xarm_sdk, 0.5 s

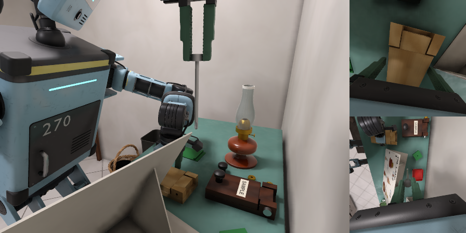R 545 -130 1275, 1 0 -100, 100 9 1, 18. L 407 66 892, -11 3 -99, -22 -98 -1, 110. Base. Camera 622 -435 1283, -33 88 -33, 94 35 -1
right.set_servo_cartesian([545.2, -130.1, 1275.2, 179.3, 0.3, 94.9])
right.set_gripper_position(141)
left.set_servo_cartesian([407.3, 66.4, 892.3, -179.7, 6.3, -12.4])
left.set_gripper_position(850)
base.move(0.0, 0.0, 0.0)

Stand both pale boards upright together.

right.set_servo_cartesian([545.3, -129.9, 1275.2, 179.2, 0.2, 94.9])
right.set_gripper_position(0)
left.set_servo_cartesian([407.2, 65.2, 866.7, -179.7, 6.3, -12.4])
